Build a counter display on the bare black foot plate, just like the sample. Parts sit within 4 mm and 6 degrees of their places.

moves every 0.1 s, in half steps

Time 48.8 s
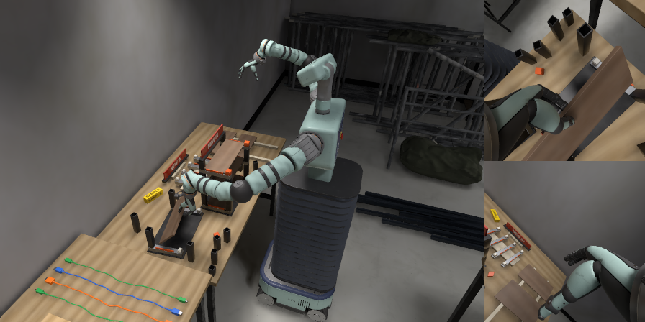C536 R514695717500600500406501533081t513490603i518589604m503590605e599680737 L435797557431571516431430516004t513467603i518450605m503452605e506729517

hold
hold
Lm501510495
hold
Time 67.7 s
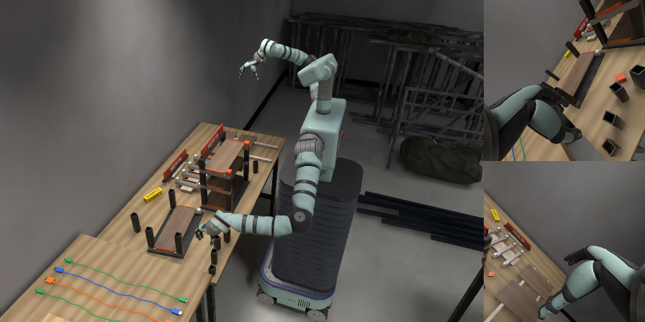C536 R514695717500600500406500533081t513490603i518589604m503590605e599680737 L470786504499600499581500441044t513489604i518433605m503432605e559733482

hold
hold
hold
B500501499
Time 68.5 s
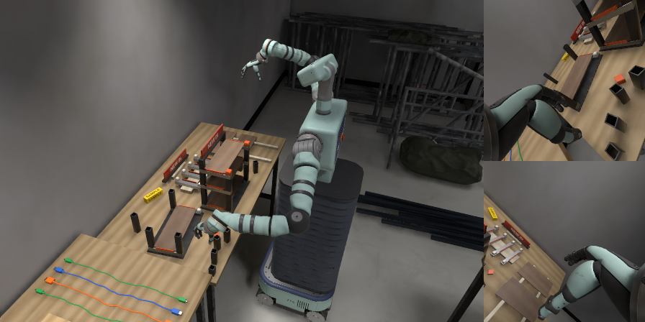C536 R519695718500600499407501537081t513490603i518589604m503590605e604680734 L466786508499600499578500437044t513489604i518433605m503432605e555733480

B494518458
B493522451
B492525444
B492528437
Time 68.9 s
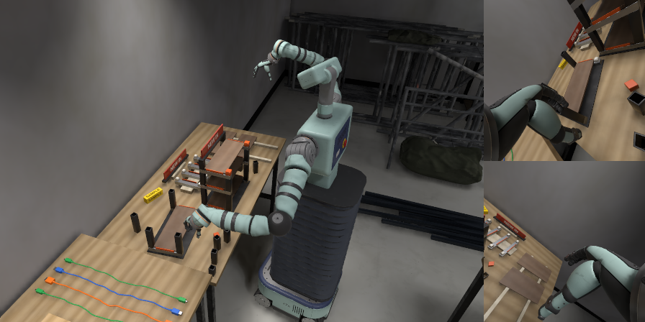C536 R533695718500600499413501548081t513490603i518589604m503590605e623680722 L455786516499600499569500428044t513489604i518433605m503432605e536733478

B491530431
B491532427
B491534424
B490535421
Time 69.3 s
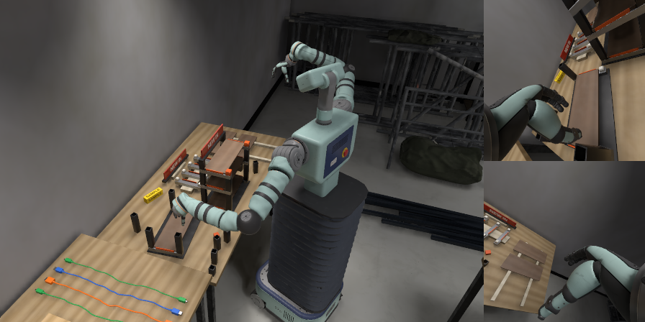C536 R557695716500600499425500566081t513490603i518589604m503590605e646680699 L438786535499600500552500415044t513489604i518433605m503432605e508733481

B490536420
B490536419
B490535420
B490534422
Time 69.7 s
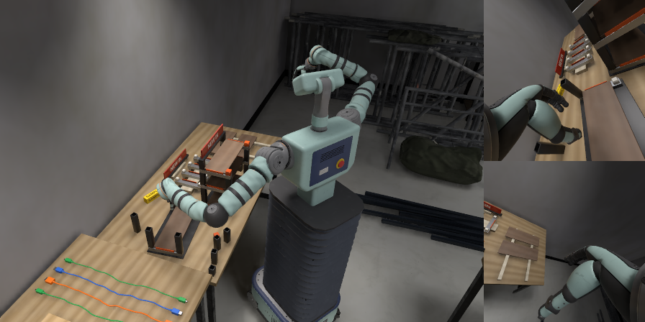C536 R584695706500600499443500582081t513490603i518589604m503590605e666680669 L423786560499600500530500405044t513489604i518433605m503432605e479733491

B490534424
B491532428
B492530432
B492527438
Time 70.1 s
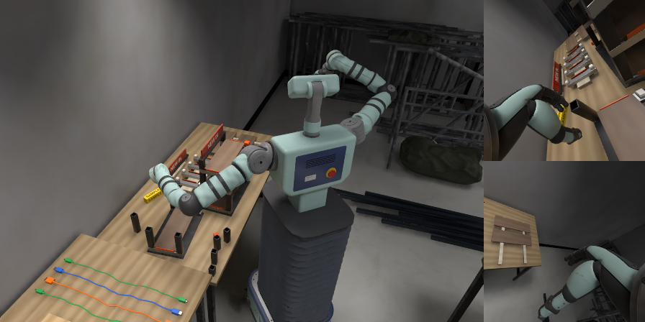C536 R605695692500600500463500593081t513490603i518589604m503590605e677680637 L416786585499600500507500400044t513489604i518433605m503432605e455733505

B492525444
B493522452
B494518460
B496514468
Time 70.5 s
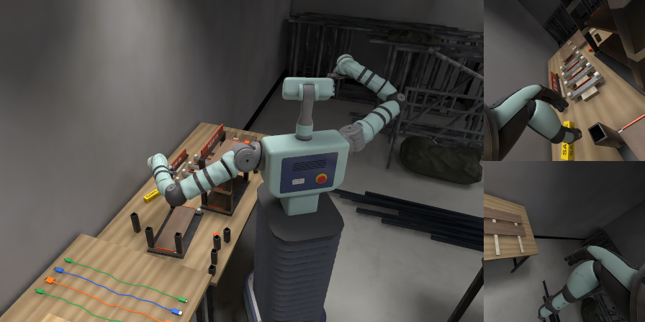C536 R619695677500600500480500598081t513490603i518589604m503590605e680680615 L414786606499600500490500401044t513489604i518433605m503432605e441733518

B497510476
B498506485
hold
hold
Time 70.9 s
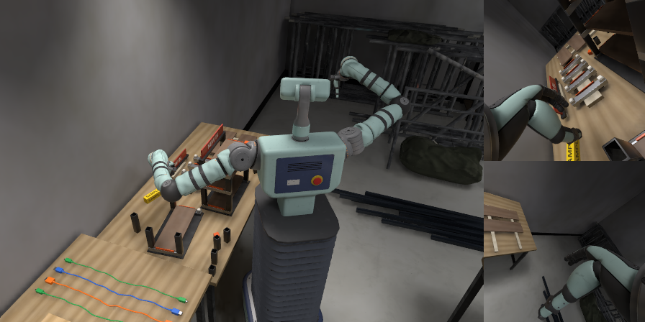C536 R623695673500600499485501599081t513490603i518589604m503590605e680680608 L415786612499600500485500401044t513489604i518433605m503432605e436733523

hold
hold
hold
hold
